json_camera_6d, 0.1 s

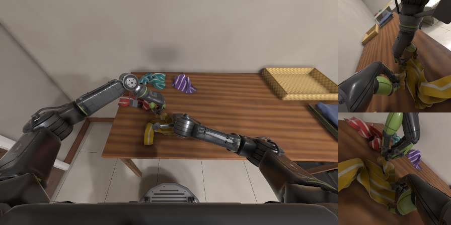R 35 84 655, 0 60 80, -2 -80 60, 38, tips 15 21 125, 21 73 125, 4 73 125, -13 73 122, -28 75 109. L -60 -3 648, 0 63 78, -99 10 -8, 0, tips 16 -39 125, 21 -53 126, 8 -51 125, -13 -47 122, -28 -49 110. Base. Head 0 52. Camera 1350, 0 -62 -79
{"right": {"position": [0.035, 0.084, 0.655], "rotation": [-1.000, 0.020, -0.011, -0.023, -0.800, 0.600], "gripper": 0.038, "thumb": [0.015, 0.021, 0.125], "index": [0.021, 0.073, 0.125], "middle": [0.004, 0.073, 0.125], "ring": [-0.013, 0.073, 0.122], "little": [-0.028, 0.075, 0.109]}, "left": {"position": [-0.060, -0.003, 0.648], "rotation": [0.128, 0.774, -0.620, -0.992, 0.098, -0.083], "gripper": 0.000, "thumb": [0.016, -0.039, 0.125], "index": [0.021, -0.053, 0.126], "middle": [0.008, -0.051, 0.125], "ring": [-0.013, -0.047, 0.122], "little": [-0.028, -0.049, 0.110]}, "base": [0.000, 0.000, 0.000], "head": [0.000, 0.906]}

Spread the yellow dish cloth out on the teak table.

{"right": {"position": [0.035, 0.085, 0.656], "rotation": [-1.000, 0.020, -0.011, -0.023, -0.800, 0.600], "gripper": 0.037, "thumb": [0.015, 0.020, 0.125], "index": [0.021, 0.073, 0.125], "middle": [0.004, 0.073, 0.125], "ring": [-0.013, 0.073, 0.122], "little": [-0.028, 0.075, 0.109]}, "left": {"position": [-0.060, -0.003, 0.648], "rotation": [0.127, 0.775, -0.619, -0.992, 0.097, -0.081], "gripper": 0.000, "thumb": [0.022, -0.086, 0.096], "index": [0.018, -0.024, 0.111], "middle": [0.005, -0.039, 0.118], "ring": [-0.013, -0.047, 0.122], "little": [-0.028, -0.049, 0.110]}, "base": [0.000, 0.000, 0.000], "head": [0.002, 0.905]}
